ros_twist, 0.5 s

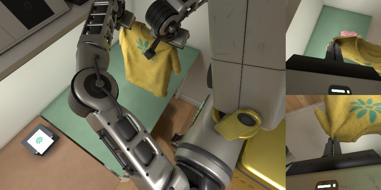R 304 -196 1224, 2 -61 -79, 100 4 0, 4. L 536 -187 1222, 29 -57 -76, -96 -20 -22, 4. Base. Camera 137 228 1595, 31 -41 -86, -81 -58 -2

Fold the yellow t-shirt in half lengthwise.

right_twist: {linear: {x: 0.001, y: 0.062, z: -0.049}, angular: {x: 0.10, y: 0.00, z: 0.00}}
right_gripper: {position: 0.000}
left_twist: {linear: {x: -0.001, y: 0.063, z: -0.049}, angular: {x: 0.11, y: 0.01, z: 0.00}}
left_gripper: {position: 0.000}
cmd_vel: {linear: {x: 0.000, y: 0.000}, angular: {z: 0.000}}
